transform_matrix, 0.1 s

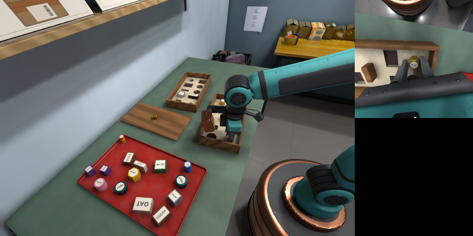R 503 -11 41, 0 0 -100, -9 100 0, 31. Base. Camera 574 490 584, 20 -72 -66, -98 -20 -7
matrix: -0.996 -0.086 -0.005 0.503 -0.086 0.996 -0.003 -0.011 0.005 -0.002 -1.000 0.041; gripper: 0.031
base: 0.000 0.000 0.000

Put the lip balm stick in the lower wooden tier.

matrix: -0.996 -0.086 -0.005 0.503 -0.086 0.996 -0.002 -0.011 0.006 -0.002 -1.000 0.041; gripper: 0.037
